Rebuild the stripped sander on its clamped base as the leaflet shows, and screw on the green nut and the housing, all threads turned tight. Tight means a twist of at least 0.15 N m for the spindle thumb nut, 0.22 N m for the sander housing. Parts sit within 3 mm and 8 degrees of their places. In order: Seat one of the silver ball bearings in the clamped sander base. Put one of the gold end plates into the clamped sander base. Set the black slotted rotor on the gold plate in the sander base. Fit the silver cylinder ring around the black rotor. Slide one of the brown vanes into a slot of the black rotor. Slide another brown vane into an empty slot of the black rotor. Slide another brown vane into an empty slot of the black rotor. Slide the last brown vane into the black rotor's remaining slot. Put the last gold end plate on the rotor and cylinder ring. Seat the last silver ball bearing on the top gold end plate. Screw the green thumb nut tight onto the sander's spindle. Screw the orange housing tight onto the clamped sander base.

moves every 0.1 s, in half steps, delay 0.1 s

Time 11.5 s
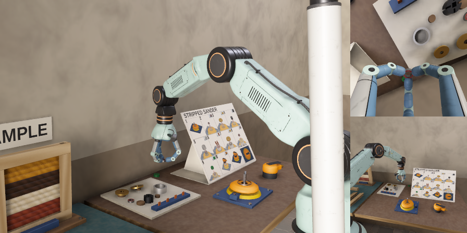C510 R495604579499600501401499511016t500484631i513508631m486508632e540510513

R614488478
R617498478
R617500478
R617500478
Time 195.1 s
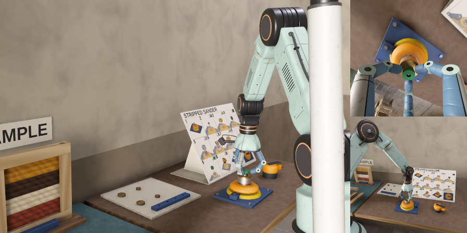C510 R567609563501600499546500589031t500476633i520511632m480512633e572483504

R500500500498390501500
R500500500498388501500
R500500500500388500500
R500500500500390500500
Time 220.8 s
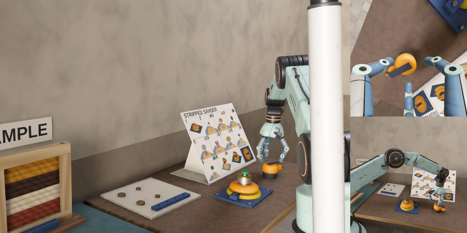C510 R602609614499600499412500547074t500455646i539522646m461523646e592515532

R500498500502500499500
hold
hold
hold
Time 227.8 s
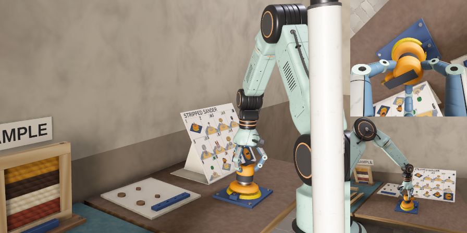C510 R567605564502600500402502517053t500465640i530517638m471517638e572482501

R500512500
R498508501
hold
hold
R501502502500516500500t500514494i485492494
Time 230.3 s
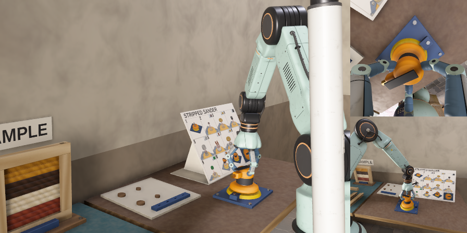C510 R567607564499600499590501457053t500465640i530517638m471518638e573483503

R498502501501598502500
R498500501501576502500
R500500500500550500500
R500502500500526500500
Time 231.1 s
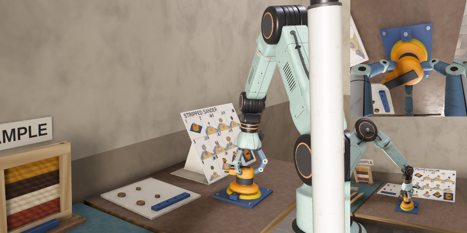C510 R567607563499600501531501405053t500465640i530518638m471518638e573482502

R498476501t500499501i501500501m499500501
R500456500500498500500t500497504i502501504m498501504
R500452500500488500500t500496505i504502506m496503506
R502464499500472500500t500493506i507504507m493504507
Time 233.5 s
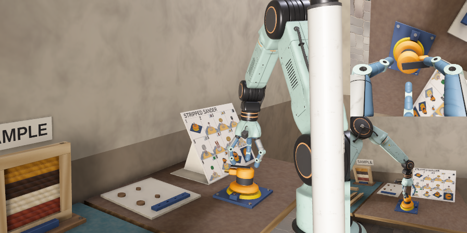C510 R567597564500600499426501568073t500455647i539522646m461522647e574479497

R500526500500428500500
R500546500500458500500
R498548501500482500500
R500536500
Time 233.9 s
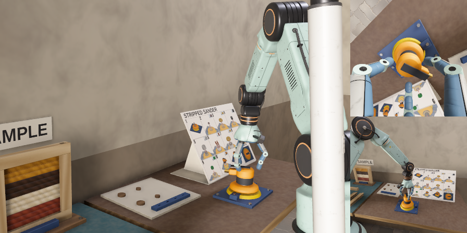C510 R567602564500600499402500518073t500455647i539522646m461522647e573481500

R500518497
hold
R500500500
hold
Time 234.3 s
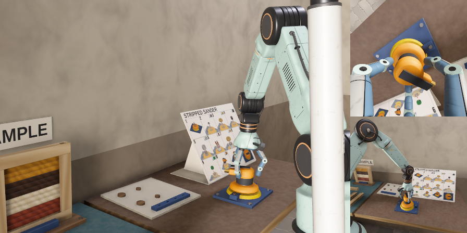C510 R567607563500600499401500516073t500455647i539522646m461522647e573483503

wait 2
Rt500505496i496498496m504497495
hold
R500500500500502500500t500505494i495497494m504497494
Rt500504494i496498494m504498494
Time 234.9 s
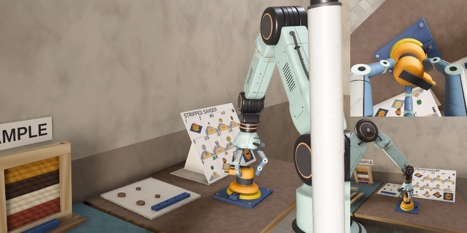C510 R567607564500600499401500516064t500460643i535520643m465520642e573483503

R500500500500506500500t500505493i496498494m504498494
R500500500500512500500i496498494m504498494
R500500500500528500500t500502499i499499499m501500499
R500500500500548500500t500503503i494497500m506496500
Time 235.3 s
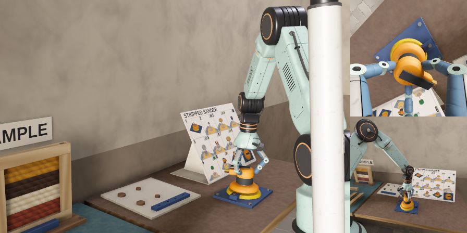C510 R567607564500600499403500524056t500464636i532518636m469518636e573483503

R500498500500578500500t500508502i488494498m511492498
R500500500500602500500t500512499i483491494m516489494
R500502500500610500500t500512496
R500502500500614500500t500512496
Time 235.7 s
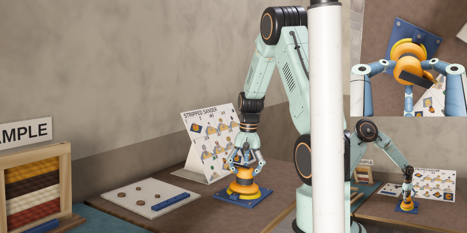C510 R567607564500600499435501576053t500465640i530516638m470517637e573483503

R500502500500614500500i484493494
R500500500500614500500
R500500500500614500500
R500502500500614500500
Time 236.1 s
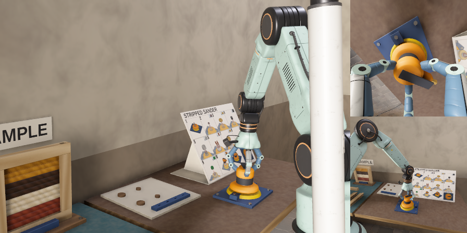C510 R567607564500600499516501599053t500465640i530517638m470517637e573483503

R500502500502614499500
R500500500502614499500
R500500500500614500500
R500502500500614500500
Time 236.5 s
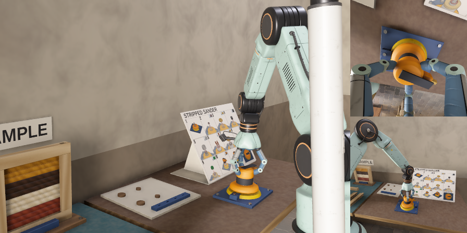C510 R567607564500600499585500552053t500465640i530517638m470517637e573483503

R500502500502612499500
R500500500502614499500
R500500500500614500500
R500502500500616500500
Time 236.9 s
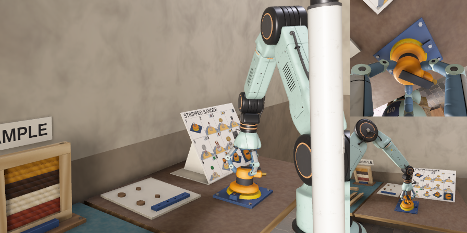C510 R567607564500600500596500471053t500465640i530517638m470517637e573483503

R500502500499616498500t500513495i485493494
R498500501499608498500
R498500501499582498500
R500500500500552500500m514489494
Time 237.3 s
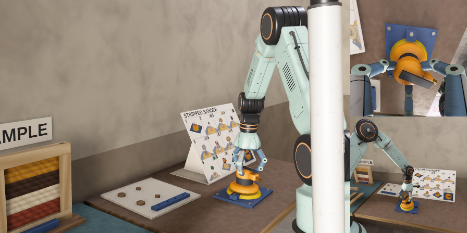C510 R567607564500600499544499410053t500465640i530517638m470518638e573483503

R500500500500526500500
hold
hold
R500498500t500510496i489494496m511492495
R500492500t500503499i496498499m504497499
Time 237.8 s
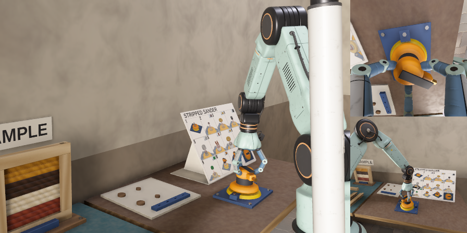C510 R567607564500600499528499404053t500465640i529517638m470517638e573483503

R498474501t500499501i501500501m499500501
R498456501500498500500t500497504i502501504m498501504
R500452500500488500500t500496505i504502506m496502506
R502464499500474500500t500493506i507504507m493504507
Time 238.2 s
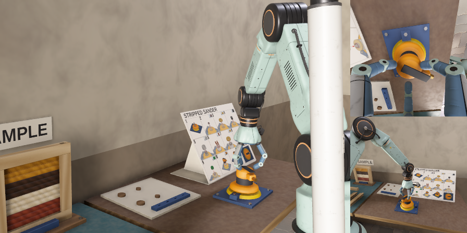C510 R567601564500600500530500404057t500463642i531518640m468518640e573481500

R500482500500440500500i506503505m495504505
R500494500500406500500t500496502i504502503m497503503
R500500500500390500500t500497500i502501501m499501501
R500500500500386500500m499500500
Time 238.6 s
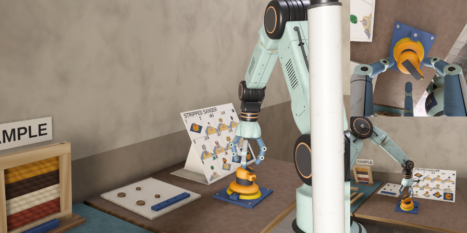C510 R567597564500600500574500433072t500457647i538522647m462522647e573479497

R500500500500388500500
R500500500500388500500
R500500500500386500500
R500500500500388500500
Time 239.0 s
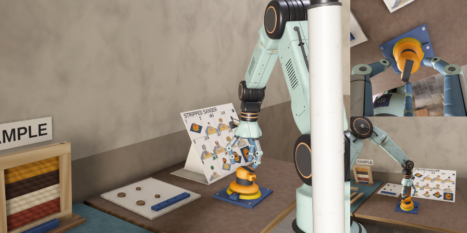C510 R567598564500600500599500512073t500455647i538522647m461522646e573479497

R500500500500388500500
R500500500498386501500
R500500500498388501500
R500500500500388500500
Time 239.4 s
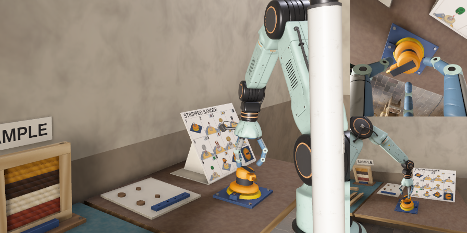C510 R567597564500600499557501582073t500455647i538522647m461522646e574479497

R500500500500388500500
R500500500500388500500
R500500500500388500500
R500500500500388500500
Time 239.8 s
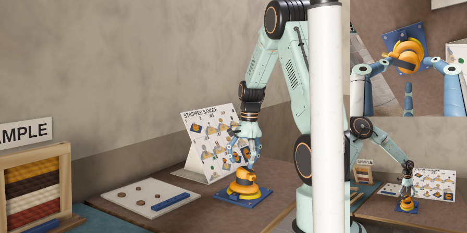C510 R567598564500600499476501597073t500455647i538522647m461522646e574479497

R500500500500388500500
R500500500500388500500
R500500500500388500500
R500504500500392500500
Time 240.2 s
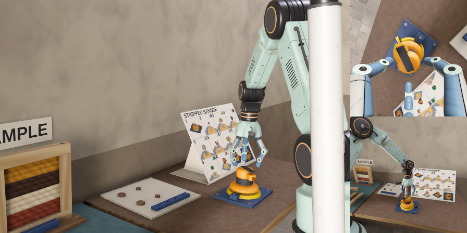C510 R567598564500600499411500546073t500455647i538522647m461522646e574479497

R500526500500424500500
R500546500500458500500
R500548500500482500500
R500536500
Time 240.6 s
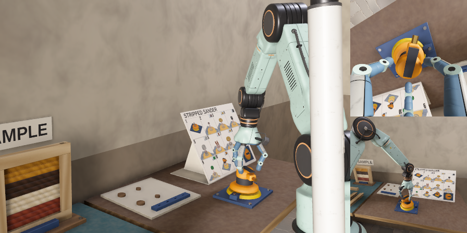C510 R567604564500600499400500499073t500455647i538522647m461522646e573481500

R500518500
R500504500
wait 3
Rt500505496i496497495m504498496
hold
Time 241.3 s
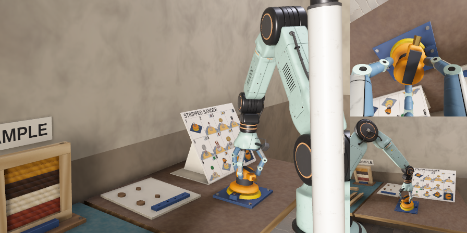C510 R567608564500600499400500498073t500455646i538522646m461522646e573483503

R500500500500502500500t500506494i496498494m505497494
Rt500505494i496498494m504498494
R500500500500506500500t500505493i496498494m504498494
R500500500500512500500i496498494m504498494
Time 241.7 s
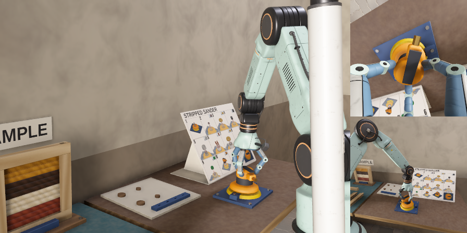C510 R567608564500600499400500500058t500463639i532518639m468518639e573483503

R500500500500528500500t500501500i500500501m504498495
R500500500500548500500t500500504i496498500m503498500
R500498500500572500500t500506502i489494498m509494499
R500500500500592500500t500513499i483491493m514491497
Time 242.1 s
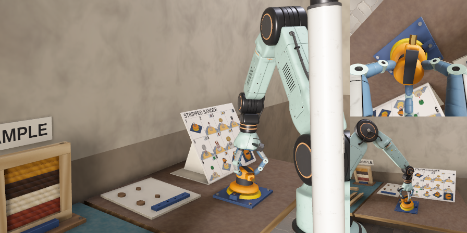C510 R567608564500600499404500528056t500463639i531518638m470518636e572483503

R500500500500600500500t500514496i483491492m515490494
R502500499500602500500
R500502500500604500500i484492493m514490494
R500500500500604500500
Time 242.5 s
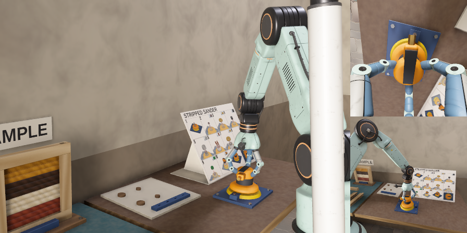C510 R567608564500600499448501586053t500465640i530517637m471518637e572483503

R500500500500604500500
R500500500500604500500
R500500500501602502500
R500500500501604502500t500513495m513489495
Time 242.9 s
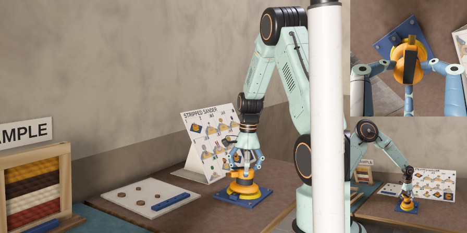C510 R567608564501600499524501597053t500465640i530517637m471518637e572483503

R500500500500604500500
R500500500500604500500
R500500500502602499500
R500500500502604499500
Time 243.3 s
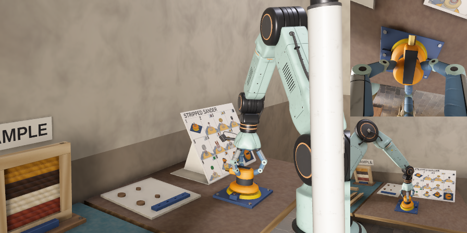C510 R567608564500600499585501553053t500465640i529517637m470517637e573483503

R499500498500604500500
R500502500500604500500
R500502500502602499500
R499500498502598499500
